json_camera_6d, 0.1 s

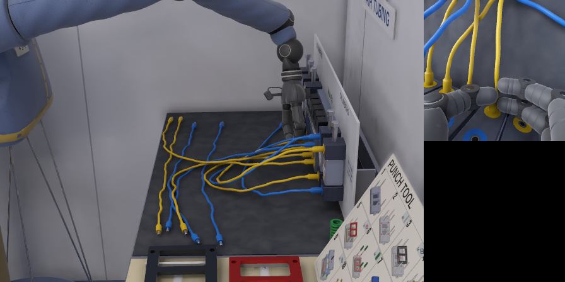R 246 2 1878, 8 100 4, -7 -4 100, 0, tips 0 -7 157, 15 13 158, -15 15 161. Base. Camera 821, -3 -92 -40
{"arm": {"position": [0.246, 0.002, 1.878], "rotation": [-0.994, 0.082, -0.068, -0.072, -0.037, 0.997], "gripper": 0.000, "thumb": [0.000, -0.007, 0.157], "index": [0.015, 0.013, 0.158], "middle": [-0.015, 0.015, 0.161]}, "base": [0.000, 0.000, 0.000]}

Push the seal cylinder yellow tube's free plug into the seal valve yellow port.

{"arm": {"position": [0.246, 0.004, 1.878], "rotation": [-0.994, 0.082, -0.067, -0.071, -0.038, 0.997], "gripper": 0.000, "thumb": [0.000, 0.003, 0.150], "index": [0.015, 0.006, 0.155], "middle": [-0.015, 0.003, 0.154]}, "base": [0.000, 0.000, 0.000]}
